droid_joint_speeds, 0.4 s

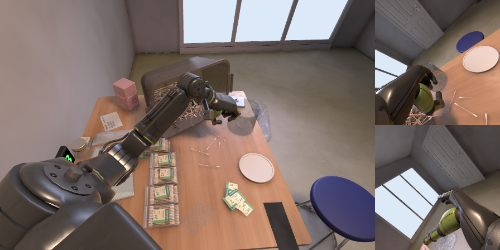R joints 21 17 3 132 31 -61 82, 513 -167 377, 57 82 -8, 82 -55 13, 96, tips 15 -12 123, 21 106 124, 4 106 125, -13 107 122, -28 104 102. L joints 29 32 -8 93 50 -75 -27, 563 288 102, 16 1 -99, -81 57 -13, 10, tips 17 -29 107, 18 -65 108, 6 -43 74, -10 -40 66, -21 -39 59. Torso joints 221. Camera 83 54 603, 54 46 -71, 65 -76 0

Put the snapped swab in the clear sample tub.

[0.00, 0.00, 0.00, 0.00, 0.00, 0.00, 0.00, 0.00, 0.000, 0.000, 0.000, 0.000, 0.000, 0.000, 0.000, 0.000, 0.000, 0.000, 0.000, 0.000, 0.000, 0.000, 0.000, 0.02, 0.02, -0.13, -0.45, 0.38, -0.07, -0.66, 0.90, 0.000, 0.000, 0.000, 0.000, 0.000, 0.000, 0.000, 0.000, 0.000, 0.000, 0.000, 0.000, 0.000, 0.000, 0.000, 0.000]
